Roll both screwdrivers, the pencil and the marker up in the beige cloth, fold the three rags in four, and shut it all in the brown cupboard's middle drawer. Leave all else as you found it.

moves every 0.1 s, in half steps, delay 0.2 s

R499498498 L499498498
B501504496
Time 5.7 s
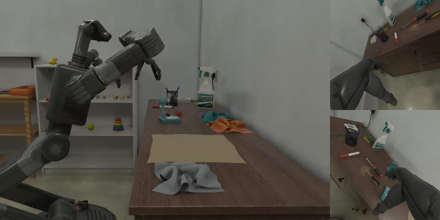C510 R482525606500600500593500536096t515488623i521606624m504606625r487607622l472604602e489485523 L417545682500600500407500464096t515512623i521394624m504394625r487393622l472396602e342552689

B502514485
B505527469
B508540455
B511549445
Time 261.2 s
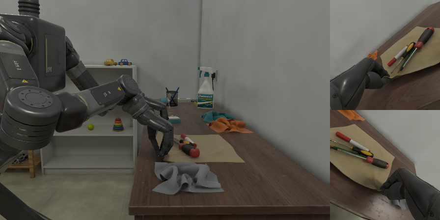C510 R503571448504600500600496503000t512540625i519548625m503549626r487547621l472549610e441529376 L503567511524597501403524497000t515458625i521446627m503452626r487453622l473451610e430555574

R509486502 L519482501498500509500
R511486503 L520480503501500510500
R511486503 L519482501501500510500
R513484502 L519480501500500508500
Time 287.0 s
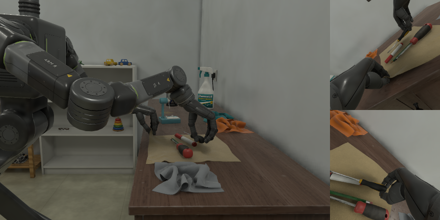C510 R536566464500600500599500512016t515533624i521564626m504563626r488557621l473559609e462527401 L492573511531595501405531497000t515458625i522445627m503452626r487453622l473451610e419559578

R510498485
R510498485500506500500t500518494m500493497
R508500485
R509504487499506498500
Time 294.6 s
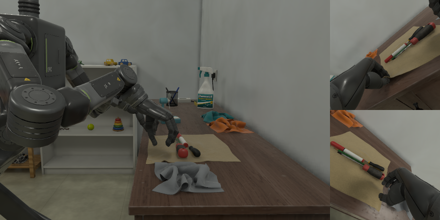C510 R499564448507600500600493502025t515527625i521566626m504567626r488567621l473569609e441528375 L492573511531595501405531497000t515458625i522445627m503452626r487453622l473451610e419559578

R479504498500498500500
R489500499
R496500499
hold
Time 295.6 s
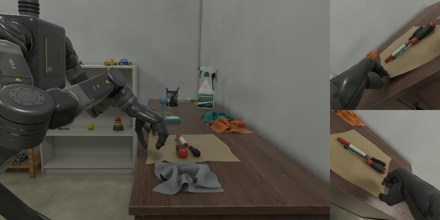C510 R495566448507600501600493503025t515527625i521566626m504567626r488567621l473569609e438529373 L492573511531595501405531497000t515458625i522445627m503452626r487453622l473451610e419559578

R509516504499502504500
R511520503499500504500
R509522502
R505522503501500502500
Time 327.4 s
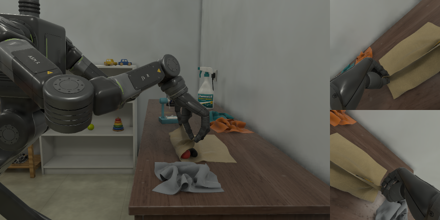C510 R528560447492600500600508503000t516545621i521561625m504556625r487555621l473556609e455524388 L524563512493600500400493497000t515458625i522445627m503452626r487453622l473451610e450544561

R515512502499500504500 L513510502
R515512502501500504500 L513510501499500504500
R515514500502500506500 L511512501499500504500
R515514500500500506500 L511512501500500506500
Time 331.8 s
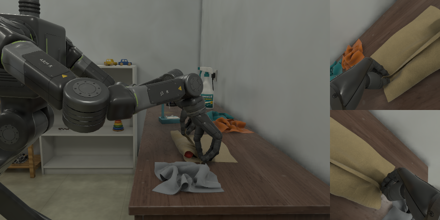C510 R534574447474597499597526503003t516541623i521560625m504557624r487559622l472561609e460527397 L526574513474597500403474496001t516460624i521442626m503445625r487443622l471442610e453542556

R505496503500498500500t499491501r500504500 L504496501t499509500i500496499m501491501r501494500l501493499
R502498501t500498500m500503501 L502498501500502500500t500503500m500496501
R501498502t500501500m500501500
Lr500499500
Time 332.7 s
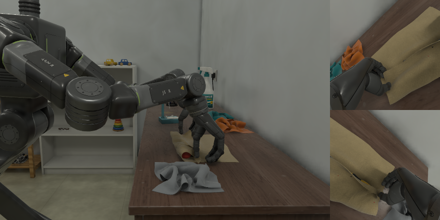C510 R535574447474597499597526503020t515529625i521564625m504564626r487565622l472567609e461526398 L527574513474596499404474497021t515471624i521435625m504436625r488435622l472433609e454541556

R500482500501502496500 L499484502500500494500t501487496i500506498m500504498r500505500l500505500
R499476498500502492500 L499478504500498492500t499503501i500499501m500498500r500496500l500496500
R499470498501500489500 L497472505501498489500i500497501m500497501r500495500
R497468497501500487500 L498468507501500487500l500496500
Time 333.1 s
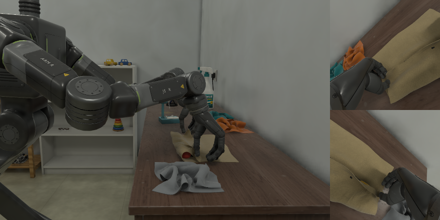C510 R536571447477597499597523503020t515529625i521565625m504564626r487565622l472567609e461526397 L528571513478597499403478497012t515465623i521438625m504437625r488438622l472436609e453541557

R496466499500500485500 L495466505499500484500e496500522
R494466500499500484500e491492477 L493466504499500484500
R494464500501500483500 L491464505501500483500
R494464502501500483500 L492464502501500483500
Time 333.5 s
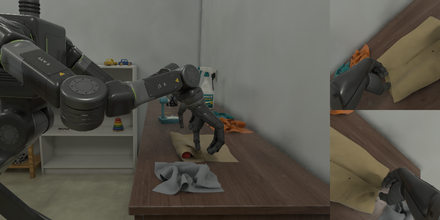C510 R535565446487599499599513503020t515529625i521565625m504564626r487565622l472567609e459525394 L527565514488599499401488497020t514470625i521436625m504436625r488435622l472433609e452542561

R494468500499500484500 L492468502499500484500
R494472502500500485500 L492474502500500485500
R494480500499500490500 L495480504499500490500
R496486501500500494500 L497486503500500494500
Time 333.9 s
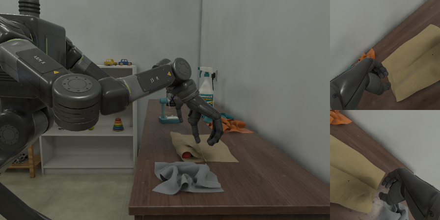C510 R535559446498600500600502503020t515529625i521565625m504564626r487565622l472567609e457524390 L526559514498600500400498497020t514471625i521436625m504436625r488435622l472433609e450543563

hold
hold
L498498501
hold
hold
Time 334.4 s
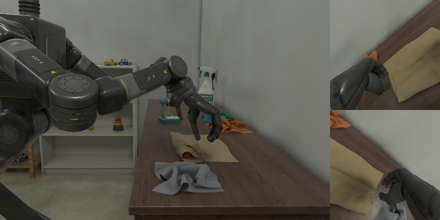C510 R535558446499600500600501503020t515529625i521565625m504564626r487565622l472567609e457524389 L526558514500600500400500497020t514471625i521436625m504436625r488435622l472433609e450543564

Lt505499500i500495501m500499500
Lt528486497i501478501m500488503r499495501l500499500
Lt547468484i503449493m500455503r498473503l497490501
Lt545451468i505437480m500427488r496445494l492472496
Lt521444457i504446472m501433478r496435480l489458487
Lt495454463i503471479m501460479r497450475l490457477
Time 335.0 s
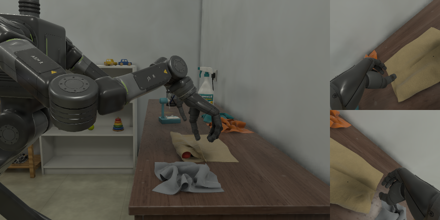C510 R535558446499600500600501503020t515529625i521565625m504564626r487565622l472567609e457524389 L526558514500600500400500497038t561442611i524388620m504392629r485407625l469422609e450543564

Lt491475478i501488489r499478485l496474483
Lt492490491i501495495m500491491r500490491
Lt495496497r500495495l500495495
Rt504502500i500504501m500501500
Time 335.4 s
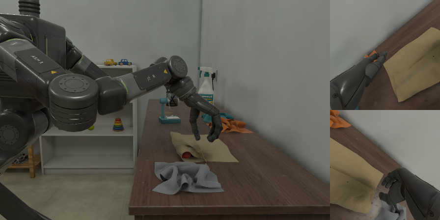C510 R535558446499600500600501503020t515529625i521565625m504564626r487565622l472567609e457524389 L526558514500600500400500497029t560399574i527358598m504351607r483359602l460381589e450543564

Rt528514497i501526501m500512503r500506501l500501500
Rt546532484i504554491m499543503r498527503l497509500 Lt498500501
Rt545549468i504561479m500572488r496555494l492530495 Lt499500501
Rt520556457i504546477m500567480r496565481l489542487
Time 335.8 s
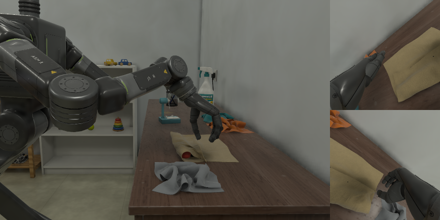C510 R535558446499600500600501503034t552549617i523604624m504592630r486582625l470573609e457524389 L526558514500600500400500497030t556396574i527356597m504346602r482355598l460377586e450543564

Rt497546462i502524483m501545475r497552473l490543478
Rt487527478l496526482
Rt491512490i501508492m500508492l500512489
Rt494504499m500504496l501504495
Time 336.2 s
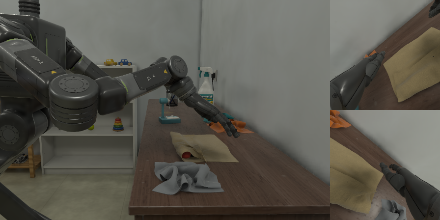C510 R535558446499600500600501503028t561600575i526638603m504650606r482642601l460619590e457524389 L526558514500600500400500497030t556396574i527356597m504346602r482355598l460377586e450543564

R494498502l500502497 L496500499
R490500503501498498500t498500501 L493502498499502496500
R481506506502496493500t501499500 L486508494500504492500
R471512508502494487500t500499500 L476514490499504488500
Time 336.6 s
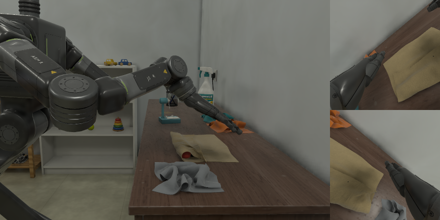C510 R534559446500600500600500504029t555604574i527643597m504654602r482645598l460622585e456524389 L526559514501600500400501497030t556396574i527356597m504346602r482355598l460377586e450543564

R460518512501490483500t500500501 L469522486499506484500
R451522516503488480500 L464528483499508482500
R447526517504486478500 L462530482498508480500
R447526517504486478500 L460532482498508478500
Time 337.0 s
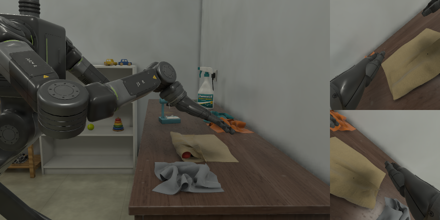C510 R527563449512599502599488510030t556604575i527643597m504654602r482645598l460623585e450528384 L521563511512599499401512502030t556396574i527356597m504346602r482355598l460377586e443548567

R447526517504486478500 L459532481500510477500
R445526518504486478500t500500499e452518470 L460532482500510477500
R444528516504486478500 L462530482498510478500
R446526515504486478500 L460532482498508478500
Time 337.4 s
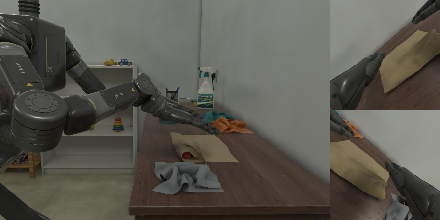C510 R518567452525597506595475518030t555604575i527643597m504654602r482645598l460623585e440533378 L515569508525597498404526507030t556396574i527356597m504346602r482355598l460377586e433555570

R449526517504486478500 L462532482498508478500
R449528517504486478500 L462534482498508478500
R454532515503488482500 L466538485499508482500
R464538512502492487500 L471544487499506488500e459512508
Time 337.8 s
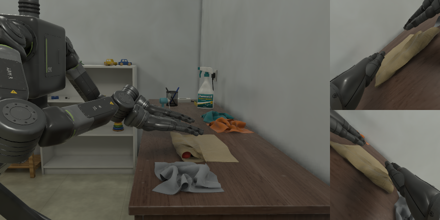C510 R509572455538592512588460526030t555604574i527643597m504654602r482645598l460623585e430537374 L508575504539592494409540512030t556396574i527356597m504346602r482355598l460377586e423560573

R477540509502496493500 L483544490500504492500e472508504
R487542506 L490544495
R495534504 L496538499
R499524502 L498526499
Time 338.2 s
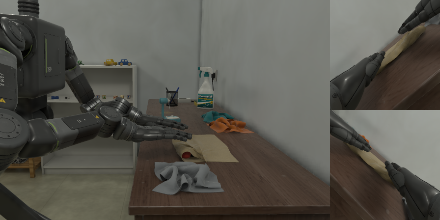C510 R504581457543589515584455528030t556604574i527643597m504654602r482645598l460623585e423541374 L504584501545589493412546514030t556396574i527356597m504346602r482355598l460377586e416562574

R501512502 L498514501
hold
hold
hold
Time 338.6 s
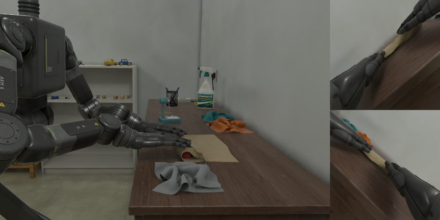C510 R504583457543589515585455528030t556604574i527643597m504654602r482645598l460623585e422543375 L504587501545589493412546514030t556396574i527356597m504346602r482355598l460377586e414563573

hold
hold
hold
L502500501
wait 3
R501500502
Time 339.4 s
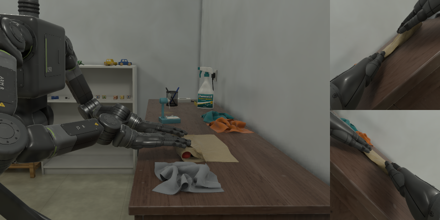C510 R504583457543589515585455528030t556604574i527643597m504654602r482645598l460623585e422543375 L504587502545589493412546514030t556396574i527356597m504346602r482355598l460377586e415563573

R501504502 L498502501
R501506502 L498506501
R500506500 L500510500
R500506500 L501508502
L501508502
Li500501501
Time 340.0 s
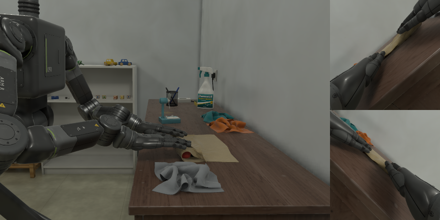C510 R504585457543589515585455528030t556604574i527643597m504654602r482645598l460623585e422543375 L504589501545589493412546514030t556396574i527356596m504346602r482355598l460377586e414563573

L500506500i499502502
R501500502 Li499503503
hold
R500502500 L499504502i500504504
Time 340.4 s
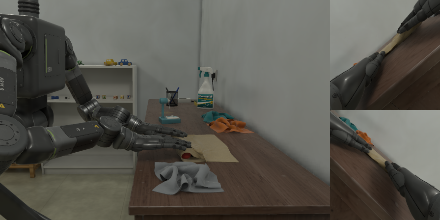C510 R504585457543589515585455528030t556604574i527643597m504654602r482645598l460623585e422544375 L504590501546589493413546514031t556396574i527354594m504346602r482355597l460377586e414563572

Li500504505
Li500505505
Li500505506r500501500
Li500505506
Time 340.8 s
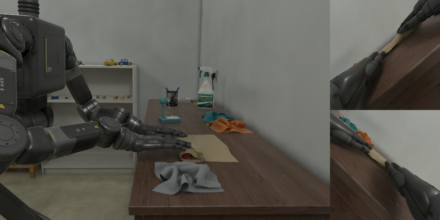C510 R504586457543589515585455528030t556604574i527643597m504654602r482645597l460623585e422544375 L504590501546588493413547514031t556396574i527355594m504346602r482355597l460377586e413563573

hold
Li499506507
Lr500499500
R501500502 Li499507508
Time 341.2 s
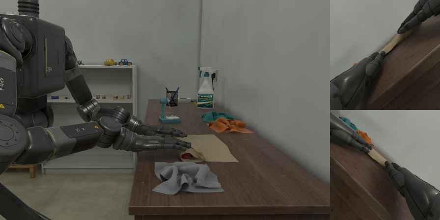C510 R504586457543589515585455528030t556604574i527643597m504654602r482645597l460623585e422544375 L504590501546588493413547514030t556396574i527355595m504346602r482356597l460377586e413563573

L501504502
R505502503 L503506503i499507508
R507502502 L507506502i499507508
R511502503 L509506504
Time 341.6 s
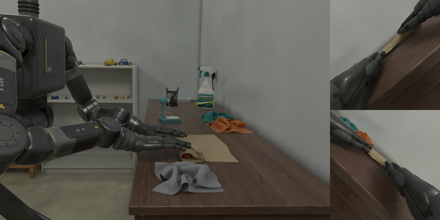C510 R504586457543589515585455528030t556604574i527643597m504654602r482645597l460623585e422544376 L504590501546588493413547514030t556396574i527355595m504346602r482355597l460377586e414563573

R513502502 L513506502i499508508
R515502502 L513506502i500507508
R513502502 L513506502i500508508
R513502502 L514506504
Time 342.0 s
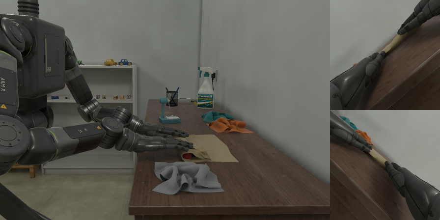C510 R506586457543589515584454528030t556604574i527643597m504654602r482645597l460623585e423544377 L507590502547588492413547514030t556396574i526356596m504346602r482355597l460377586e415563572

R513502502 L514506504
R515502502 L513506502
R513502502 L511506503i501506506
R511502501 L509506502
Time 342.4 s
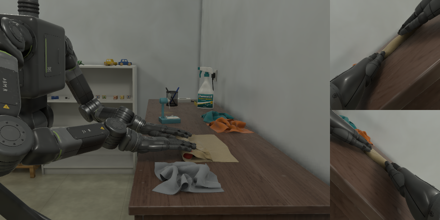C510 R509587457543589515584454528030t556604574i527644597m504654602r482645597l460623584e424545378 L509590502546588493413547514029t556396574i526358598m504346602r482355597l460377586e416563571

R506504500l500500501 L507506502
Rm500499500 Li501504505
Li501504504
Ri500499501l500498502 Li501504504
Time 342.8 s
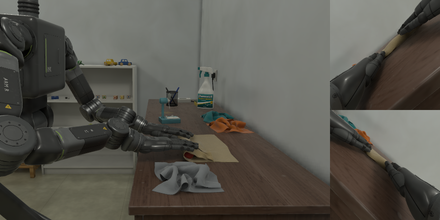C510 R510587457544589515584454528030t556604574i527644596m504654602r482645597l460624584e425545378 L510590502546588493413547514029t556396574i526358598m504346602r482355597l460377586e417563571

hold
Li501503504
Ri499499501
hold
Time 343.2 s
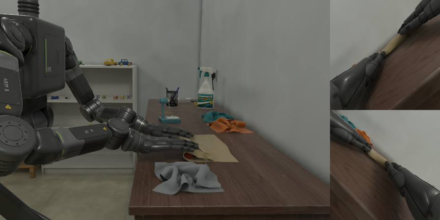C510 R510587457544589515584454528030t556604574i527644596m504653602r482645597l460623585e425545378 L510590502546588493413547514029t556396574i526357598m504346602r482355597l460377586e417563571

Li501504505
Ri500499501
Rr500499501 Li501504504
Li502503503
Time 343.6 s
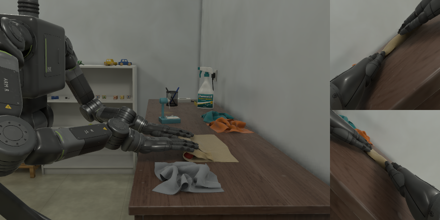C510 R510587457544589515584454528029t556604574i527643597m504653602r482645597l460623585e425545378 L510590502546588493413547514030t556396574i527356596m504346602r482355597l460377586e417563571

Ri500499501l500499500 Li501505505
Li502504504
Li501505504
Li502503503
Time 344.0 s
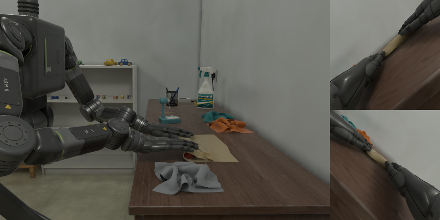C510 R510587457543589515584454528029t556604574i527643597m504653602r482645597l460622585e425545378 L511589502547588492413548514029t556396574i527357598m504346602r482355597l460377586e417563571

Rl500500501 Li501503502
R502502501 L501508502i501503502
R504504501i499500501 L502508501i502502501
R509504502 L507506502i502501500
R511504501 L511508501i502501499
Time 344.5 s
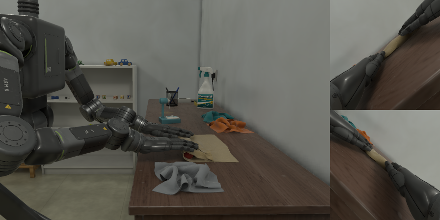C510 R510587458544589515584454528029t556604574i527643597m504653602r482645597l460623585e425545378 L511589502547588492413548514029t556396574i527357598m504346602r482355597l460377586e417562571

R515504502r501499501 L513508502i501500498
R517506501 L515506502i501499497
R517506501i499497503 L517506501i501499497
R516506499499500502500r500500501 L517506501i502497493
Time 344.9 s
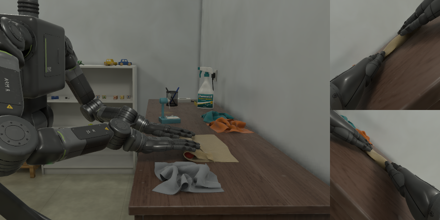C510 R512587458544589515584454528030t556604574i527645595m504653602r483644598l460623585e426545379 L512589502546588492413547514030t556396574i527356597m504346602r482355597l460377586e419562571

R516506499 L517504501i502496492
R516504499 L517502501i501497494
R515506500r499497503 L517502501i498501503
R515506502i500499501 L515504502i498505508
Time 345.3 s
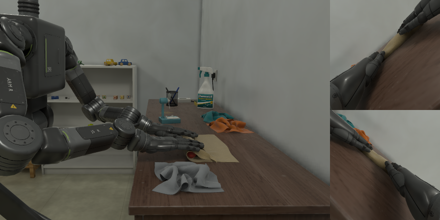C510 R515586458544588515584453529029t556604574i526643597m504653602r483647595l460623585e428545380 L515590503546589493412546514031t555396574i529353591m504346602r482355597l460377586e421562570

R515504502 L515504502t501501501i498504505
R513504501 L513502502t501501502i499503503
R508502500i500500501 L509502502
R504502501 L504502501
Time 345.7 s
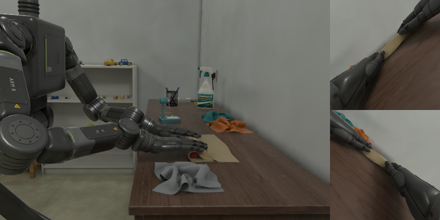C510 R519587458543589515584454528029t556604574i526643598m504653602r482644598l460622586e430545381 L519590503545589493412546514029t555396573i527357596m504346602r482355597l460377586e423561569

Ri500499501 L502504499
Rr500500499l500500499
Ri500497503r500501499 Lt501502502
Rl500501499 L500502500501500502500
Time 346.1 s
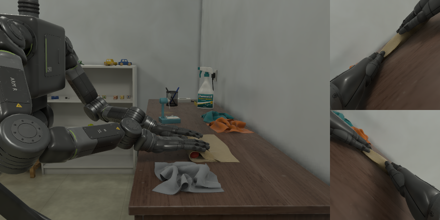C510 R519586458544589515584454528030t556604574i526644596m504653602r482644598l460622586e430545382 L519590503546589493412546514029t555395574i527357597m504346602r482355597l460377586e423561569

hold
Ri501498501
Ri501498500 Lt501502502
L501504502
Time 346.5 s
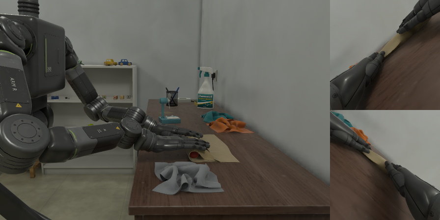C510 R519586459544588515584453528030t556604574i526644597m504653602r482645597l460623585e430545382 L519590503545589492412546514029t555396574i527357597m504346602r482355597l460377586e423561569

R502506499i501499499 L502504501t501502503
R506500500i500501498 L505504503
R511500501i500502499 L509504502
R513502502r500499501l500499501 L513506502t502502502
